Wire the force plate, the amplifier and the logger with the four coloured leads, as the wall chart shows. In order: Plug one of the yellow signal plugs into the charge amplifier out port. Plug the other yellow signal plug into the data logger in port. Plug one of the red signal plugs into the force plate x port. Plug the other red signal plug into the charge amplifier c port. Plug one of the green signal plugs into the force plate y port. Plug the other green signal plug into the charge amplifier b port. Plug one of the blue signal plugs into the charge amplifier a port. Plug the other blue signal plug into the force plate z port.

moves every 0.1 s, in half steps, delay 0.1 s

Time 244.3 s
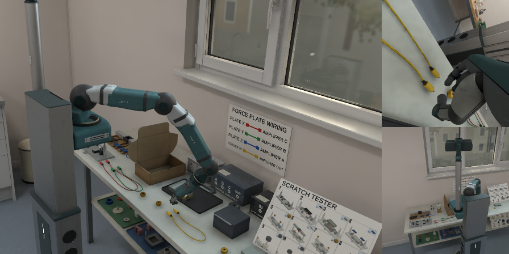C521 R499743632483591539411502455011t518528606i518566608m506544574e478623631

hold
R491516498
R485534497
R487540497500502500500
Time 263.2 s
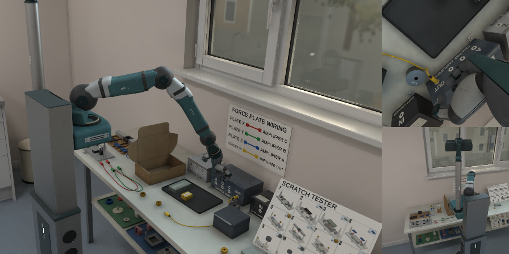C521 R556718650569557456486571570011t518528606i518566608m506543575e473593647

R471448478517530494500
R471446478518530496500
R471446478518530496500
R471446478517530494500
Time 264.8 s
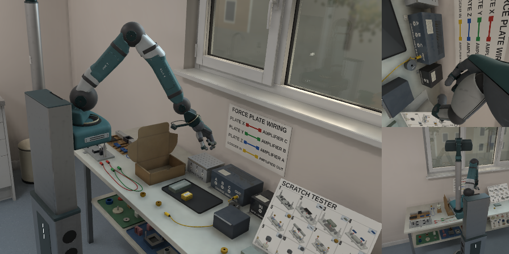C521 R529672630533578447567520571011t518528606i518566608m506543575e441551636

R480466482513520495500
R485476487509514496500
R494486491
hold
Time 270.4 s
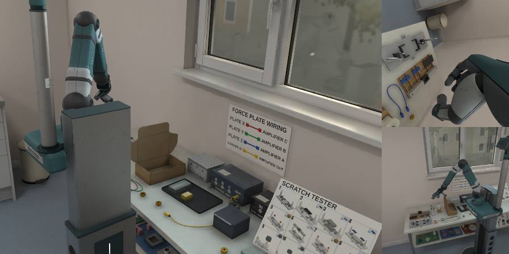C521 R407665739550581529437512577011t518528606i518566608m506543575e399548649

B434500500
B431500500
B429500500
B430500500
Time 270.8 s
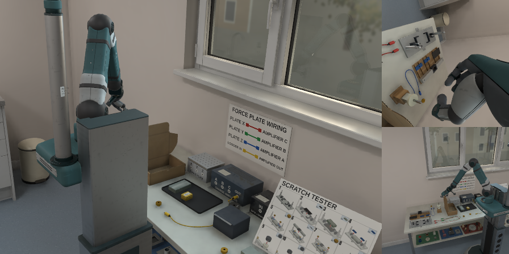C521 R427665716550581529437511577011t518528606i518566608m506543575e419548626

B430500500
B431500499
B433500499
B437500500
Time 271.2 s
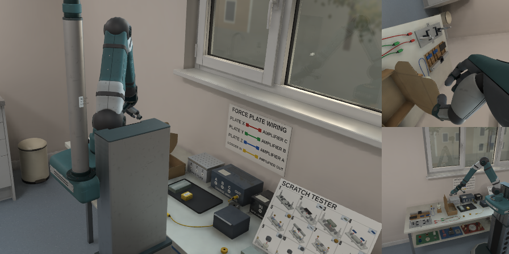C521 R447665693550581529437511577011t518528606i518566608m506543575e439548603

B440500500
B445500500
B451500500
B457500500
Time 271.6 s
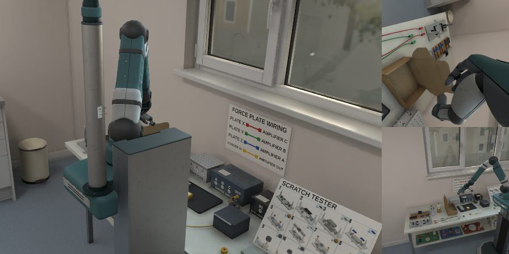C521 R463665674550581529437511577011t518528606i518566608m506543575e456548585

B463500499
B470500500
B477500500
B484500500
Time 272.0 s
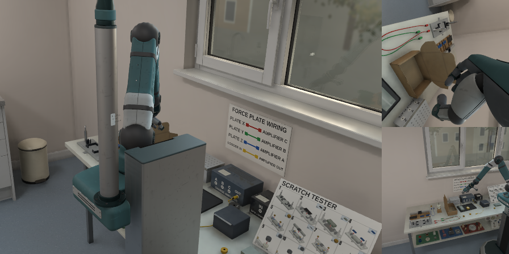C521 R472665664550581529437511577011t518528606i518566608m506543575e465548574

B492500500
hold
hold
hold
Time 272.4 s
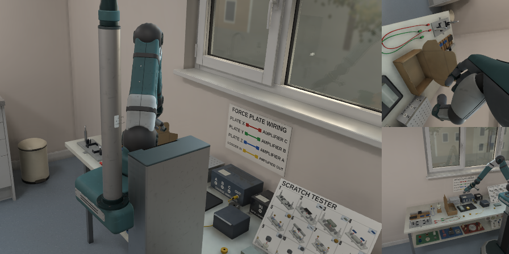C521 R473665663550581529437511577011t518528606i518566608m506543575e466548573

hold
hold
hold
R500502500
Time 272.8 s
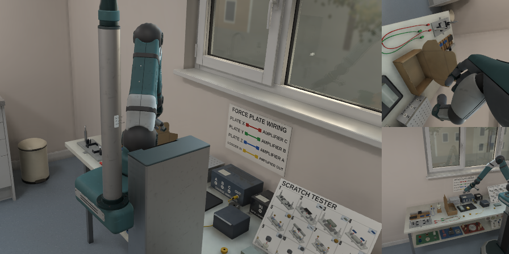C521 R474665663550581529437511577011t518528606i518566608m506543575e466548573

R505512493499506504500
R507526484500512510500
R512538479501518514500
R515550472500524518500
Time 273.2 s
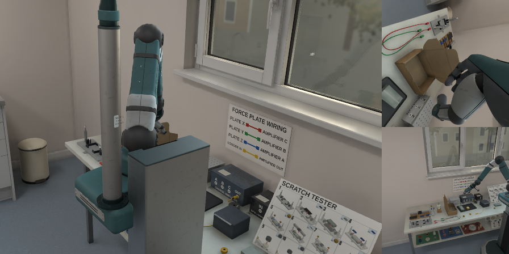C521 R475671659547585525443507582011t518528606i518566608m506543575e467549575

R518558468498528521500
R519560465498528521500
R519560465500530520500
R519560465501530522500
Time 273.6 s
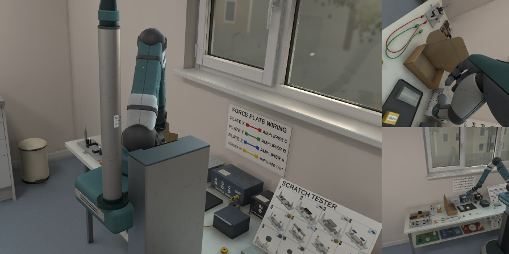C521 R478684652537592515462500592011t518528606i518566608m506543575e470554582

R519560465500530520500
R519560465500530520500
R519562465500530520500
R520560467500530520500
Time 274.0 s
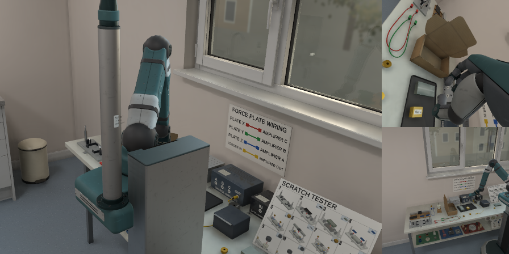C521 R482698644524597508484496599011t518528606i518566608m506543575e474561591

R519560465500532520500
R519560465502532520500
R521558465502530518500
R519558465502530518500
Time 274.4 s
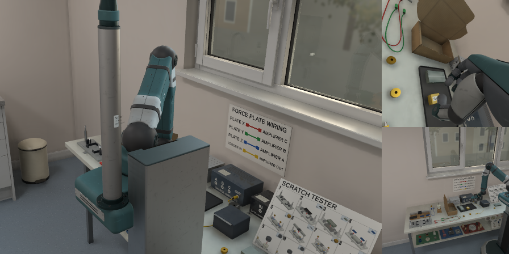C521 R485711636511599505509494599011t518528606i518566608m506543575e480572599

R519558465502532520500
R519558465504532518500
R521558465504532518500
R519558465504532518500
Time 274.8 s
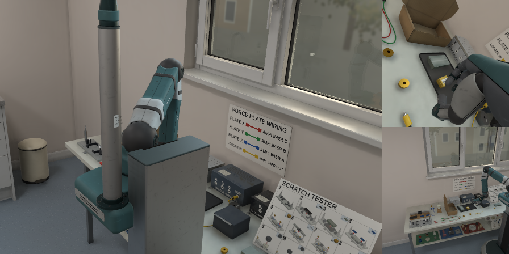C521 R489724629497600506534495594011t518528606i518566608m506543575e486585605

R519558465504532518500
R519556465504530518500
R516550468503528516500
R515546472503526514500
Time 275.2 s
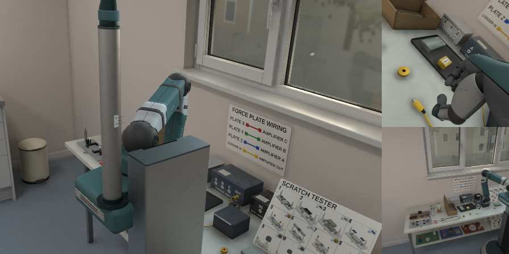C521 R492736621486598511555499583011t518528606i518566608m506543575e493599608

R513538477503522512500
R512532479502518508500
R509524484501514506500
R505518487501510504500
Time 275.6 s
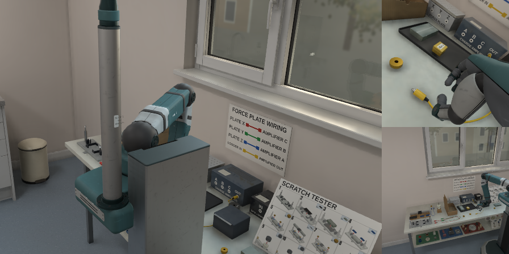C521 R494744617480597515567502575011t518528606i518566608m506543575e498608609

R505508493500506502500
hold
hold
hold
R488510511500496500500
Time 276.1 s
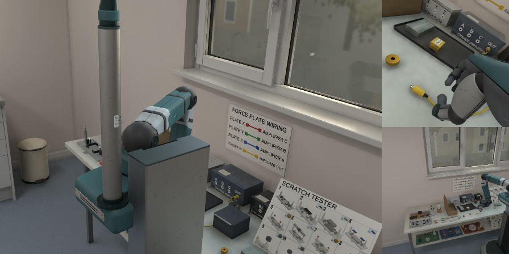C521 R494745616479597516568503573011t518528606i518566608m506543575e499609608

R476520520500490500500
R472526522500488500500
R472526522500490500500
R477528517500492500500
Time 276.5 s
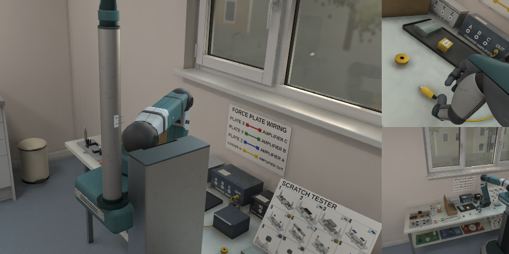C521 R490749620478597514563503577011t518528606i518566608m506543575e493614611

R486530511500494500500
R493528506
R496524501
R498518500
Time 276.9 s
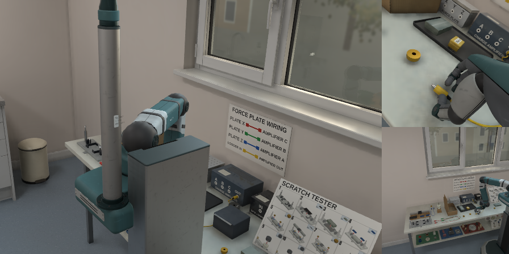C521 R487755622478597513561503579011t518528606i518566608m506543575e491620612

R500514500
hold
hold
Rt500505500i500496501
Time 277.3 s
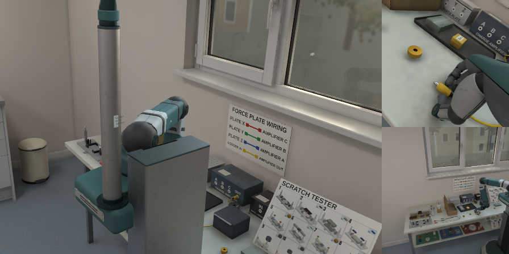C521 R487757622478597514561503580011t518528606i518565607m506543575e491621612

hold
hold
Ri500496501
hold
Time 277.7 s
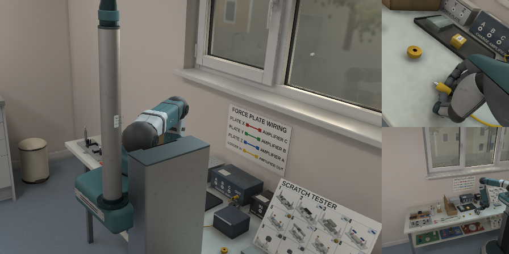C521 R487757623478597514561502580004t518533606i518561607m506543575e491621612

Rt499502500i500496501
Rt500499500i500500501
Rt500502499i500498499m500500498
Rt501506497i501495497m500500497
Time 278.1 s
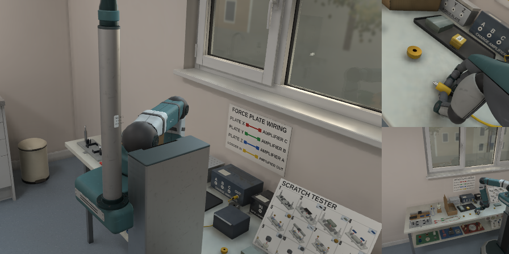C521 R487757623478597514561502579003t518533606i518560607m506543574e491621612

Ri501494497m500500497
Rt500507497i501493498m500500497
Rm500500497
Rm500500497
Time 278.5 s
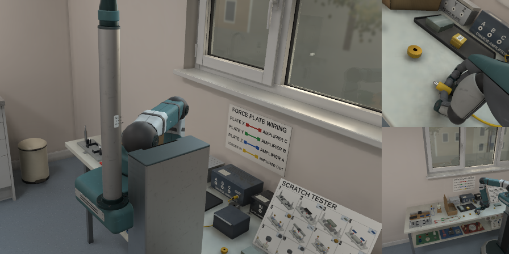C521 R487757623478597514561503579001t518535605i519558606m506543570e491621612

R500504498500500500500m500500497
hold
Rm500500497
R498502498
R498492498m500500497
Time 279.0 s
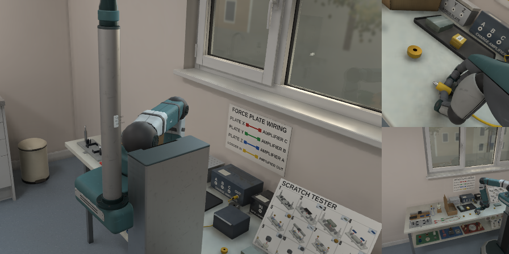C521 R487757623478597514561502580001t518535605i519558606m506543566e491621612

R500480498
R500462500t501506498i501494498m500501498
R502448500498502502500t501504499i501496499
R507436503498504502500t501503499i501497499m500501499
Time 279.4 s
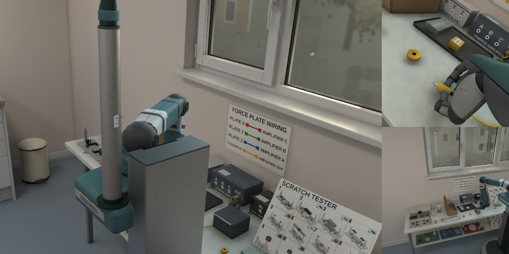C521 R487751622478597514561503579002t518535605i518558607m506544563e491613612

R511428506497506505500m500501500
R522422510492514510500i500496498
R535426511490522512500t500505498i500495498
R546444513493528514500
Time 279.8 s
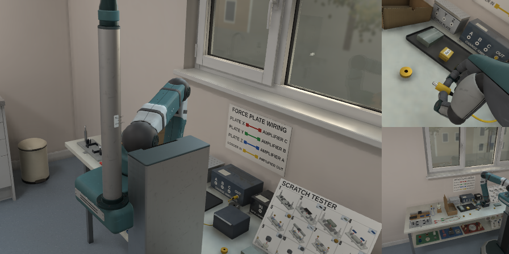C521 R491735624474596512567509574003t518534606i518558607m506545563e493593606

R553466511495530513500t500506497i501494497
R559480510495532513500t501504499i501496498
R561488509497534515500t501503499i501497498
R561494509501534512500
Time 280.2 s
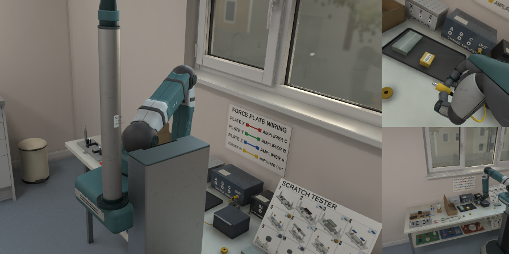C521 R502728627467593515581520555003t518534606i518558608m506545563e499586600

R563498507501534512500
R562500505501534512500
R564500505501534512500
R566500502501534512500
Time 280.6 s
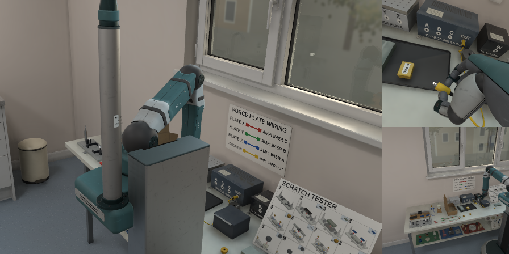C521 R515727629463589525590528533003t518534606i519558607m506545563e506585596

R566500500501532512500
R567500496501534512500
R566500494501534512500
R568500494500534510500
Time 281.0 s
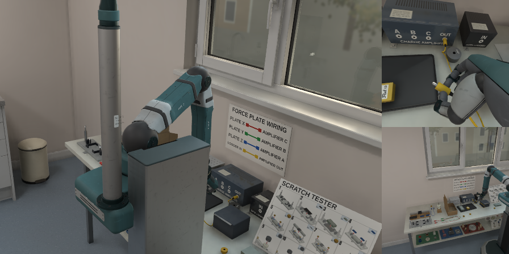C521 R529727630462586535592537508003t518534606i519558607m506545563e513586592

R568500492500534510500
R569500489500534510500t500504498
R569500487500534510500
R566500484500534510500
